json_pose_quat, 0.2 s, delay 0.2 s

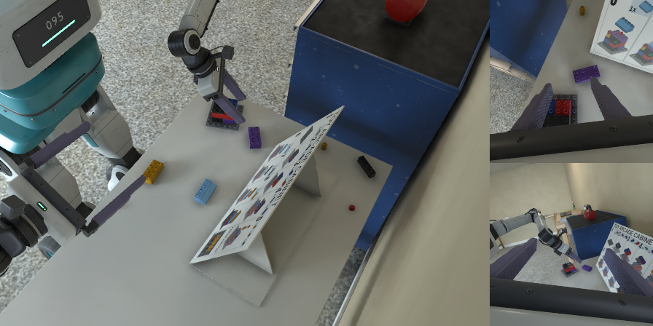R 456 -198 1127, 11 99 -7, 92 -13 -37, 128. L 476 239 852, 47 26 -85, 48 -88 0, 72. Base. Camera 893 -520 1824, -26 51 -82, 86 50 4
{"right": {"position": [0.456, -0.198, 1.127], "rotation": [0.542, -0.626, -0.378, -0.414], "gripper": 0.128}, "left": {"position": [0.476, 0.239, 0.852], "rotation": [0.070, -0.931, -0.236, -0.268], "gripper": 0.072}, "base": [0.000, 0.000, 0.000]}

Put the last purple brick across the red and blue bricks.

{"left": {"position": [0.531, 0.227, 0.816], "rotation": [0.092, -0.910, -0.285, -0.285], "gripper": 0.088}}
